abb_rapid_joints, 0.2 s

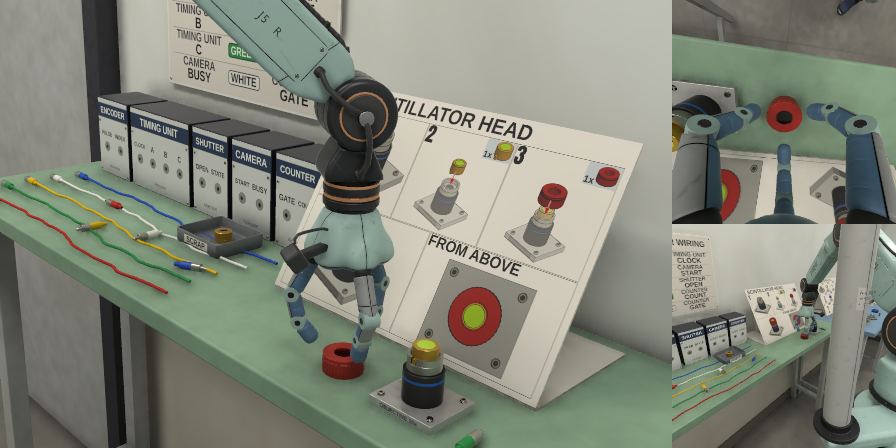R joints -8 41 85 -1 47 -99, 555 79 44, 0 0 -100, -30 95 0, 60, tips 0 -38 147, 33 19 146, -33 19 146. Torso joints 287. Base. Camera 475 -751 460, 7 94 -33, 100 -7 4
MoveAbsJ [-7.8,41.2,85.1,-1.3,46.6,-98.9], vmax, fine, tool0;
g_MoveTo 60.0;
Set_thumb [0.0,-38.0,146.5];
Set_index [32.8,18.7,146.3];
Set_middle [-33.0,19.3,146.3];
Set_torso [287.3];
Set_base [0.0,0.0,0.0];

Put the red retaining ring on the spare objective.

MoveAbsJ [-7.9,42.3,84.8,-1.5,46.0,-98.7], vmax, fine, tool0;
g_MoveTo 51.7;
Set_thumb [0.0,-33.0,146.5];
Set_index [28.9,16.8,146.3];
Set_middle [-29.0,17.3,146.3];
Set_base [-0.3,0.0,0.0];
